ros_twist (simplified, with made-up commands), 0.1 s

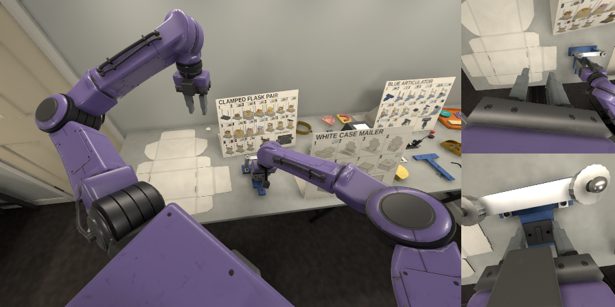R 485 155 46, 13 11 -99, 67 -74 0, 53. L 402 401 351, 0 0 -100, 46 -89 0, 35. Base. Head 37 52. Camera 111 45 673, 50 37 -79, 60 -80 0

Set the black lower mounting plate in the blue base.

right_twist: {linear: {x: 0.004, y: -0.003, z: -0.026}, angular: {x: 0.00, y: 0.00, z: 0.00}}
right_gripper: {position: 0.043}
left_twist: {linear: {x: 0.000, y: 0.000, z: 0.000}, angular: {x: 0.00, y: 0.00, z: 0.00}}
left_gripper: {position: 0.035}
cmd_vel: {linear: {x: 0.000, y: 0.000}, angular: {z: 0.00}}
head: {pan: 0.00, tilt: 0.00}
